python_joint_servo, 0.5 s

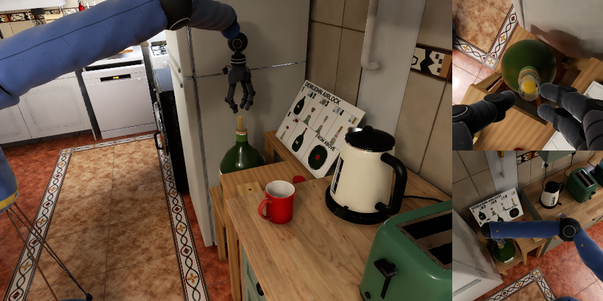R joints 107 18 -124 60 -73 28 132, 998 -207 224, 0 1 -100, 100 0 0, 30, tips 0 -27 177, 15 26 178, -15 25 178. Torso joints 719. Base. Camera 143 -1080 716, 57 65 -50, 73 -68 -6
arm.servo_j([1.872, 0.308, -2.157, 1.043, -1.278, 0.495, 2.299])
arm.gripper.move(0.030)
arm.move_thumb(0.000, -0.027, 0.177)
arm.move_index(0.015, 0.026, 0.178)
arm.move_middle(-0.015, 0.025, 0.178)
torso.move(0.719)
base.move(0.000, 0.000, 0.000)

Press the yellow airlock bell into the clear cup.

arm.servo_j([1.873, 0.546, -2.034, 1.442, -1.021, 0.117, 2.595])
